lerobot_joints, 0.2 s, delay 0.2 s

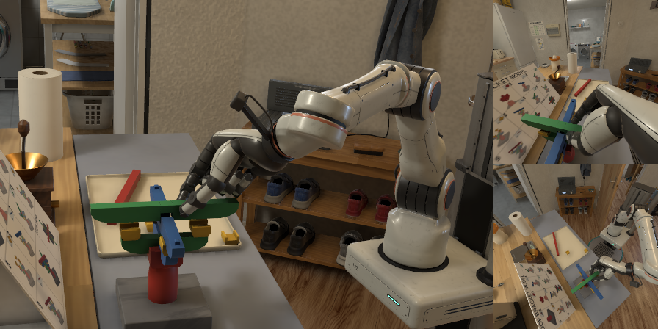R joints -34 32 58 -91 118 106, 726 184 213, 58 -14 -80, -21 -98 2, 4, tips 22 48 176, 23 83 178, 10 64 89, -14 61 79, -31 59 72. Torso joints 405. Base. Camera 1127 1222 709, -41 -84 -35, -91 41 7
{"j1.pos": -33.8, "j2.pos": 32.4, "j3.pos": 58.2, "j4.pos": -90.8, "j5.pos": 118.0, "j6.pos": 106.2, "grip.pos": 3, "thumb_x.pos": 21.6, "thumb_y.pos": 48.0, "thumb_z.pos": 176.0, "index_x.pos": 23.0, "index_y.pos": 83.1, "index_z.pos": 178.2, "middle_x.pos": 9.5, "middle_y.pos": 64.3, "middle_z.pos": 88.7, "ring_x.pos": -14.2, "ring_y.pos": 60.9, "ring_z.pos": 79.4, "little_x.pos": -30.9, "little_y.pos": 59.0, "little_z.pos": 72.0, "t1.pos": 404.7, "forward.pos": 0.0, "left.pos": 0.0, "turn_left.pos": 0.0}

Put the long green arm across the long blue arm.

{"j1.pos": -33.8, "j2.pos": 32.0, "j3.pos": 60.2, "j4.pos": -89.9, "j5.pos": 116.5, "j6.pos": 108.3, "grip.pos": 0, "thumb_x.pos": 23.8, "thumb_y.pos": 68.8, "thumb_z.pos": 169.5, "index_x.pos": 26.4, "index_y.pos": 60.8, "index_z.pos": 169.9, "middle_x.pos": 9.5, "middle_y.pos": 64.3, "middle_z.pos": 88.6, "ring_x.pos": -14.5, "ring_y.pos": 61.3, "ring_z.pos": 78.9, "little_x.pos": -30.2, "little_y.pos": 58.6, "little_z.pos": 72.6, "t1.pos": 404.7, "forward.pos": -0.1, "left.pos": -0.2, "turn_left.pos": 0.0}
